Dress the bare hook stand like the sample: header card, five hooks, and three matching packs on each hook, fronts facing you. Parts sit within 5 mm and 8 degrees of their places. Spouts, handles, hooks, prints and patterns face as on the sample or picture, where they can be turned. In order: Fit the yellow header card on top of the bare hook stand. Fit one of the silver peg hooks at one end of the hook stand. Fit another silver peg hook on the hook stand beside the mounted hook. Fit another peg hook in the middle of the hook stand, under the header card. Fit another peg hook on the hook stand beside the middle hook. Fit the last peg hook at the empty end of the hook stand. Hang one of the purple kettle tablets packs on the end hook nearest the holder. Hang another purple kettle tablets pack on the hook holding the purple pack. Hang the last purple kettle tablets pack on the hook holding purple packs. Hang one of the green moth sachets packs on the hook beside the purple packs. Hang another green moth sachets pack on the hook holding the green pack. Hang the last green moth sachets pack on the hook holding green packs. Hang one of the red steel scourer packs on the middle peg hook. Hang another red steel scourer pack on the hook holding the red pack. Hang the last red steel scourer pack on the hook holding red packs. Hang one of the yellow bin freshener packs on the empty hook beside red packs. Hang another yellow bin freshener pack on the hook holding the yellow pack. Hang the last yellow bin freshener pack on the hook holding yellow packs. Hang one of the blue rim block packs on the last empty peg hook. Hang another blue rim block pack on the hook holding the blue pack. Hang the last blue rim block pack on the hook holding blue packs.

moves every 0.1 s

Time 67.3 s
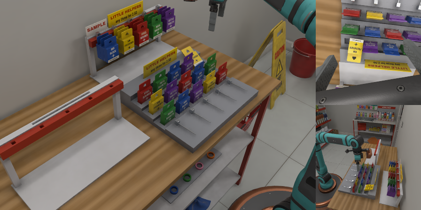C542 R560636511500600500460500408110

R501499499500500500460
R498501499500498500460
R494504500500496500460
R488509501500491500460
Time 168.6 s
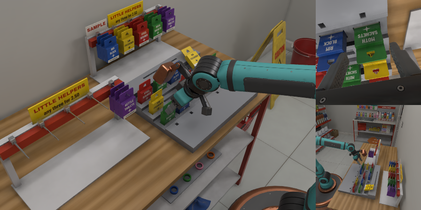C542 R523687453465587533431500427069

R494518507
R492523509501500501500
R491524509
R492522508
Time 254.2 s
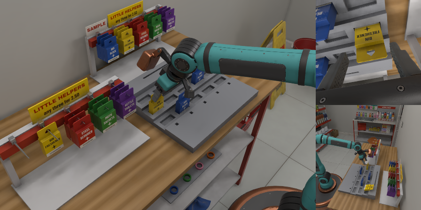C542 R512682464470591529431500428069

R500500498
hold
hold
hold
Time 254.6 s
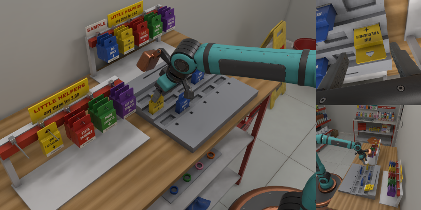C542 R512682463470591529431500428069

R499504502
R497510503
R495518506500499501500
R493524507
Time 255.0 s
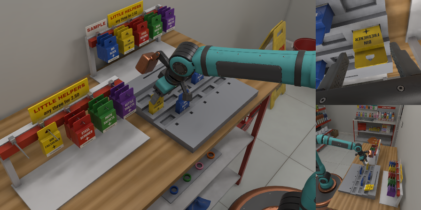C542 R510687465469591529431500428069

R493525508
R493522507
R495516505
R496511503
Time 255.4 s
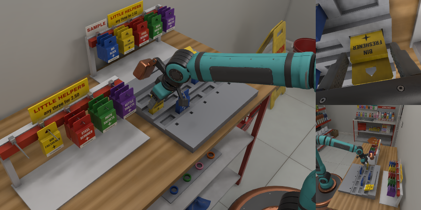C542 R508695467469591529431500427069

R498506502
hold
hold
R501499499500500500497
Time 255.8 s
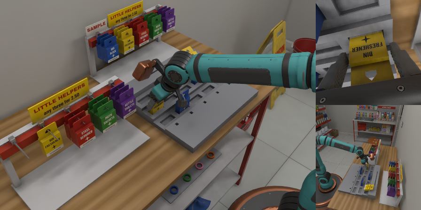C542 R507696468469591529431500427069

hold
R501499499500500500497
hold
R501498500500500500497
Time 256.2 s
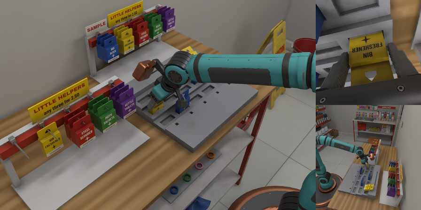C542 R507696468469591529431500427060

hold
R500499500500500500497
hold
R501499499500500500497
hold
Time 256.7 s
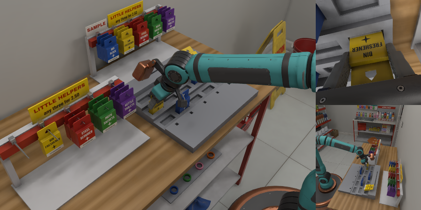C542 R507696468469591529431500427057

hold
hold
R500491499
R500481499
R500469496
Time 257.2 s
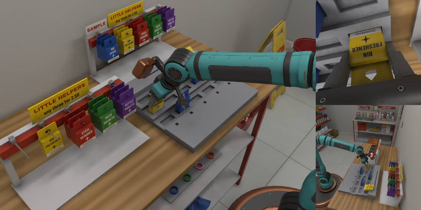C542 R507692468469591529431500427057

R500462490
R498462480
R495465470
R491467459
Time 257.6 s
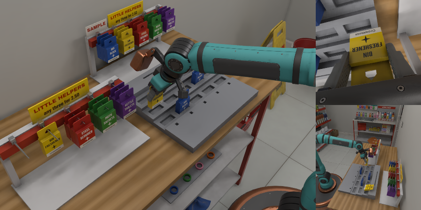C542 R506680460469591529431500427057

R487466451
R483467446
R479470445
R475474444499500500500
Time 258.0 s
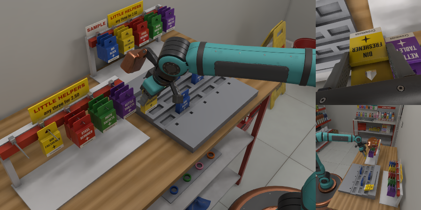C542 R500669441469591529431500427057

R471478444
R467482445
R463488447
R458493449
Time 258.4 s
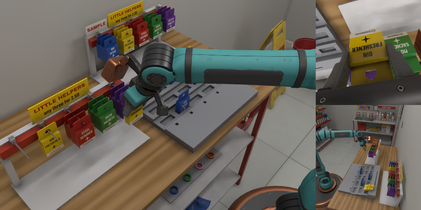C542 R488663422470591529431500427057

R455498451499500500500
R452503453
R451507456
R450509458499499500500
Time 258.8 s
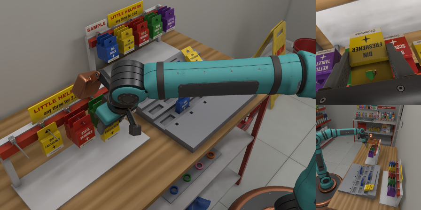C542 R471664405470591529431500428057

R450509459
R452509462
R455508466499500500500
R460507472
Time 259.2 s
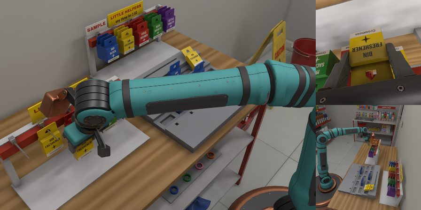C542 R454668391471591528431500427057

R467505479
R476503487
R483501494
R491500498
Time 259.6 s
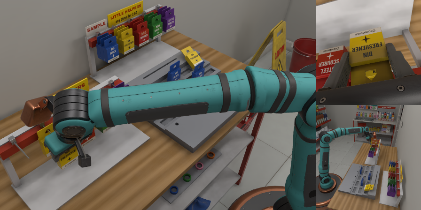C542 R445669387471592527431500427057

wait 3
R501498501
hold
R501498502
hold
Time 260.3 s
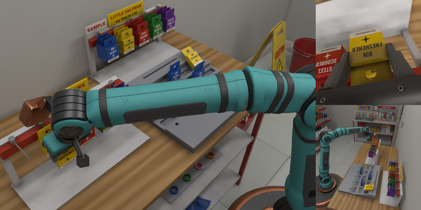C542 R444670387470592527432500427057

hold
R502498501
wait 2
R495498506
R489498512
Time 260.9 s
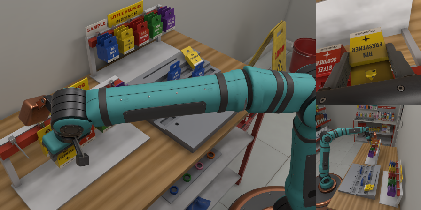C542 R444669388470592527432499427057

R482500519
R480501521
R483503518
R488503513
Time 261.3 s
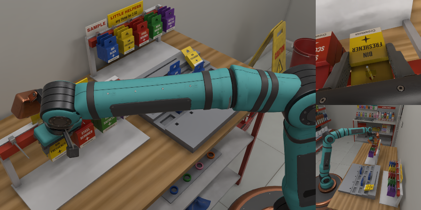C542 R436670394471592527431500427057

R494502507
hold
R501498501
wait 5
R502499500
hold
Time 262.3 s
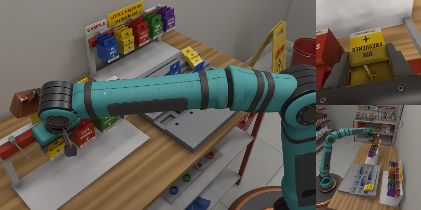C542 R435671395470592527431499427057

hold
R501498500
hold
R501498500500500500512
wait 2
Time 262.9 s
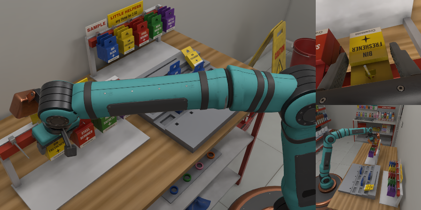C542 R435671395470592527431500427069

hold
R502497500
R504491498
R507481495
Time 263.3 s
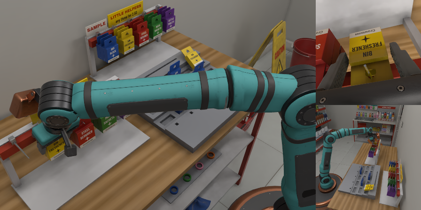C542 R436670395471592527431500427069

R511467491
R515455488
R520448489
R523448493500500499500
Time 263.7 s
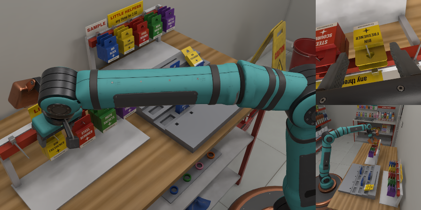C542 R440657391470591527432500427069

R527457504499500498500
R531468517498500498500
R535483534497500498500
R538494547496501497500
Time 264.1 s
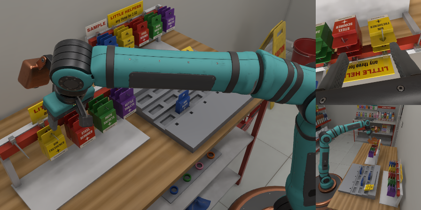C542 R450645396472593526432500427069

R540502553496501496500
R539505556496501496500
R540507556497500496500
R540506556497500497500
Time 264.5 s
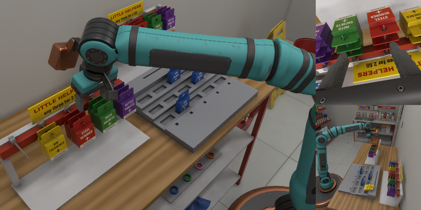C542 R463647415477595521431499428069

R540506556497501497500
R540506556496501496500
R539507556496501496500
R539507556496500496500
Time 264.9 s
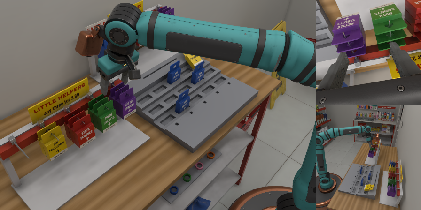C542 R477649436481597516430499428069

R539507556497500496500
R539508556497501496500
R539509556497501496500
R539510556497501496500
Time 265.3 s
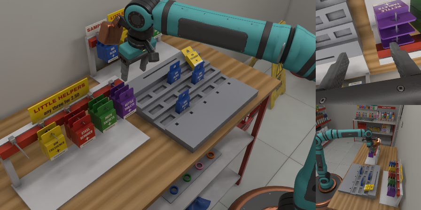C542 R490653456486598512430498429069

R540510555497501496500
R539510555497501497500
R539511555497500497500
R539512555497500496500
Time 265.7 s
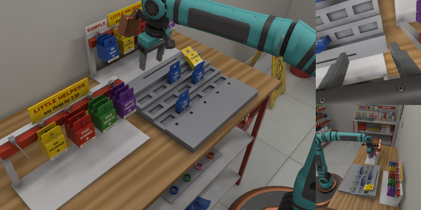C542 R503657476490599508429498429069

R538513555496501496500
R538513554496501496500
R538514555497501496500
R538514554497500496500
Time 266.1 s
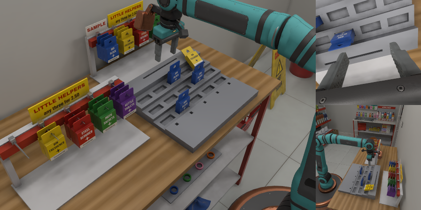C542 R516662496494600503429498430069

R538516554497500496500
R537517554497500496500
R538517553497501496500
R537518552497501496500
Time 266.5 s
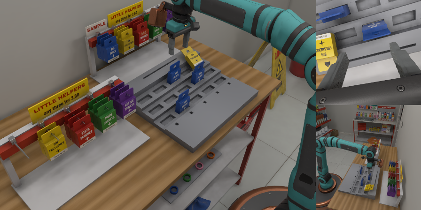C542 R529668516499600498429498430069

R536517550497501496500
R533517547497500497500
R529515540498500497500
R524513533498500497500
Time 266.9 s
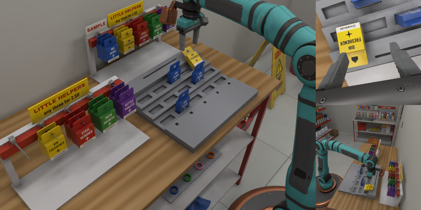C542 R541675533502600494428497431069

R517509523
R512506515
R507502508
R503500503
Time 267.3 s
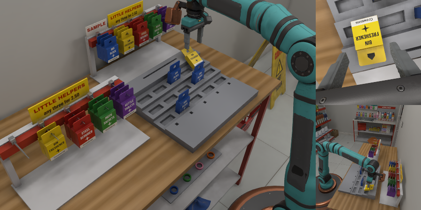C542 R546678540504600493428498431069

hold
hold
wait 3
R500498498
R500498497
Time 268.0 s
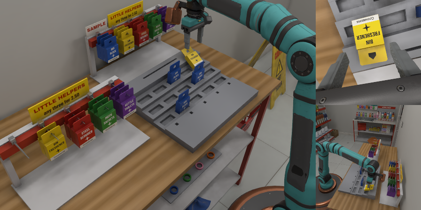C542 R546678540504600493428498431069

hold
hold
hold
R500505498499500499500
R500511497
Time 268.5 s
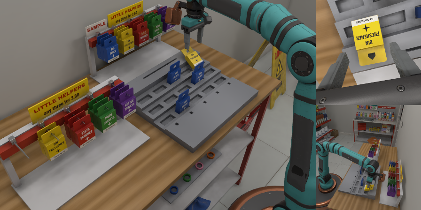C542 R546678540504600493428498431069

R501521497499500499500
R502526496499500499500
R502527496
R502524496
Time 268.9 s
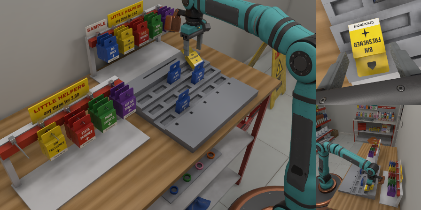C542 R546687539506599491428498431069

R502518497
R502512497
R501506498
hold
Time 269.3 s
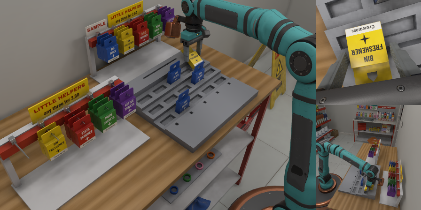C542 R546693539506599491428498431069

hold
R500498499500500500497
hold
R500498499500500500497
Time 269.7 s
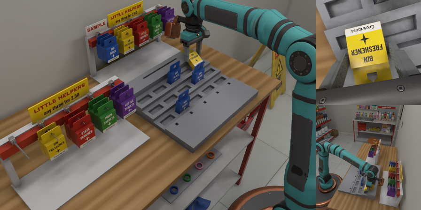C542 R546693539506599491428498431066

R501499499
R501499499500500500497
hold
R500498499500500500497
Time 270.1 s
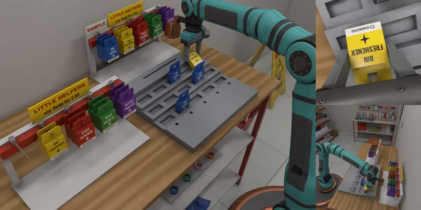C542 R546693539506599491428498431060

hold
R500498499500500500497
hold
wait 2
R501490498
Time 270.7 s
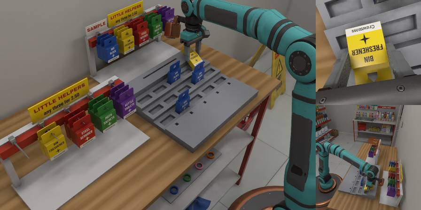C542 R546693539506599491428498431057

R500480497
R498465494501500501500
R495456488502500502500
R489455475503499503500
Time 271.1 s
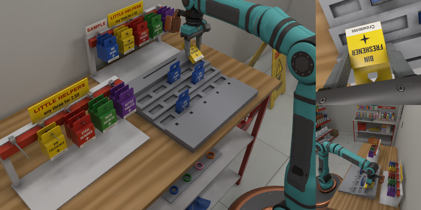C542 R545683537505600492428498431057

R482461462505499504500
R476472450506500506500
R473480444507500507500
R471484441507500507500
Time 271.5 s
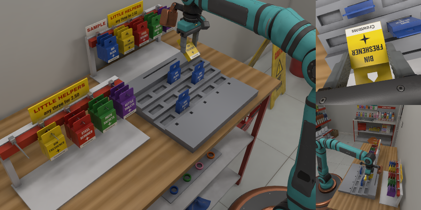C542 R538672522499600498428498430057

R470486440508500507500
R470486439508500508500
R471486439507499508500
R471485439507499508500
